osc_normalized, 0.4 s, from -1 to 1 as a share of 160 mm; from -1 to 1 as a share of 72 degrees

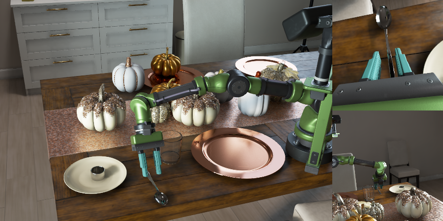R 421 424 800, -38 37 -85, 70 72 0, 34. Camera -71 1332 1552, 39 -80 -46, -89 -45 2

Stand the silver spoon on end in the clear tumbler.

[-0.015, 0.020, -0.116, -0.005, 0.000, -0.004, 1.00]
